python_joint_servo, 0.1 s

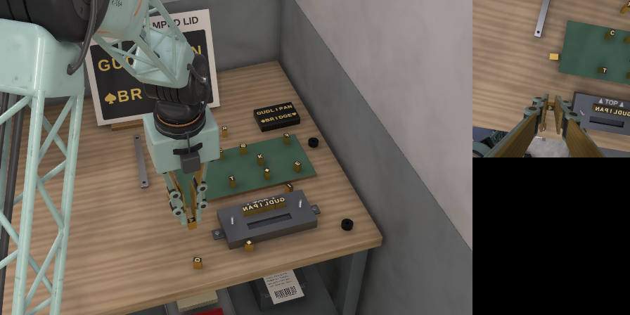R joints -20 30 114 0 36 -35, 666 237 72, 0 0 -100, 83 -56 0, 15. Torso joints 17. Base. Camera 30 -366 1077, 57 43 -70, 59 -81 -1
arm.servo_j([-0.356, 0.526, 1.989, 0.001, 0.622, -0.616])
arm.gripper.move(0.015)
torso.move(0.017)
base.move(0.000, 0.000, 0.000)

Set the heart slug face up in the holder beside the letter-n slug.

arm.servo_j([-0.317, 0.519, 1.954, 0.002, 0.668, -0.320])
arm.gripper.move(0.000)
